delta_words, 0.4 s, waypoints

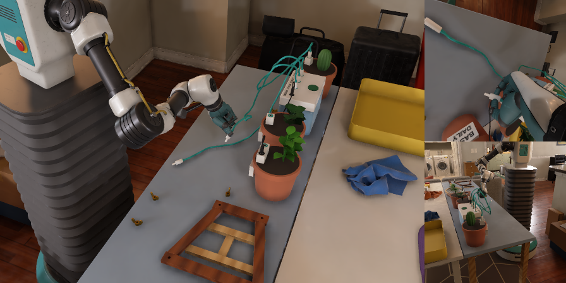R 86 938 1175, 60 70 -38, -6 52 85, 1, tips 17 34 106, 18 56 108, 7 45 62, -10 43 56, -22 42 51. Base. Camera 1844, 1 63 77, 100 -2 0

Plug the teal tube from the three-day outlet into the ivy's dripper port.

R right 46 up 39 away 12 tipaway 10 cw 3 tipright 15 close 1t503515492i503486491m500500500r500500500l500500500 B500500500
